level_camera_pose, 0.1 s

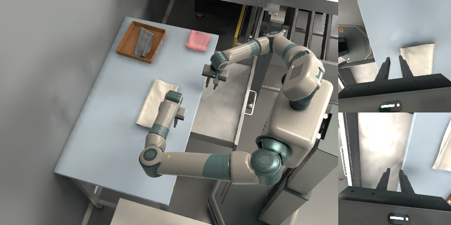R 166 1701 1078, -9 99 7, -96 -11 27, 32. L -54 1672 836, -7 100 2, -95 -8 30, 32. Base. Camera 2609, -3 88 47, 100 4 0
R542925520491599507404489527032 L487918459493600502405492530032 B500500500

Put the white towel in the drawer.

R521922519489599507405488529032 L482918461491600503405491531032
